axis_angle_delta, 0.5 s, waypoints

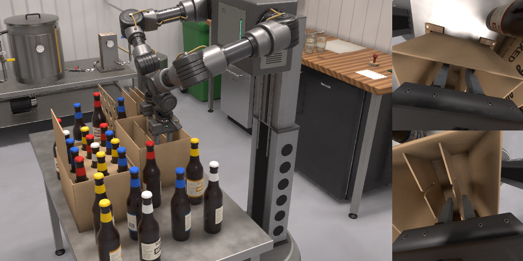R 428 -91 181, -5 0 -100, -100 -4 5, 22. L 453 57 172, 1 -14 -99, 100 5 0, 39. Base. Camera 980 1502 988, -38 -81 -44, -91 42 0

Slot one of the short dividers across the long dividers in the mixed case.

right position: 0.0 -5.4 6.6; rotation: 0.06 -0.99 -0.11 0.3; gripper: 2.2
left position: 0.0 0.0 0.0
